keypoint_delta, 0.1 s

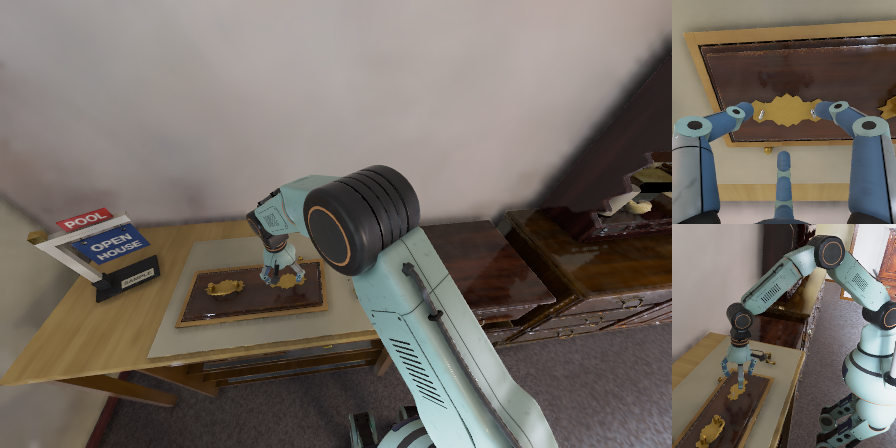R -163 636 390, 2 100 2, -90 1 43, 78, tips 0 -47 146, 41 24 147, -41 23 146. Base. Camera 724, 0 72 69, 100 0 0

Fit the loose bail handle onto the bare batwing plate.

R500500500528500487473501513t500481504i516509503m484510503 B500500500
